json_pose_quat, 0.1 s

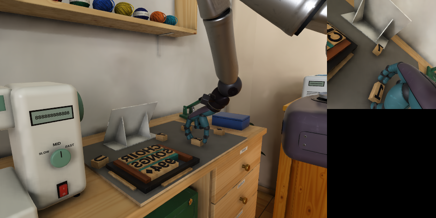R 483 -90 796, 0 0 -100, 100 0 0, 52, tips 15 14 124, 24 80 126, 7 80 125, -10 41 66, -22 39 59. Base. Camera 63 521 1062, 69 -70 -20, -72 -70 -1
{"arm": {"position": [0.483, -0.090, 0.796], "rotation": [0.001, -0.709, -0.705, -0.002], "gripper": 0.052, "thumb": [0.015, 0.014, 0.124], "index": [0.024, 0.080, 0.126], "middle": [0.007, 0.080, 0.125], "ring": [-0.010, 0.041, 0.066], "little": [-0.022, 0.039, 0.059]}, "base": [0.000, 0.000, 0.000]}

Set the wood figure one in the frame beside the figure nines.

{"arm": {"position": [0.483, -0.090, 0.795], "gripper": 0.049, "thumb": [0.015, 0.016, 0.124], "index": [0.024, 0.078, 0.126], "middle": [0.006, 0.078, 0.125], "ring": [-0.010, 0.041, 0.065], "little": [-0.021, 0.039, 0.059]}}
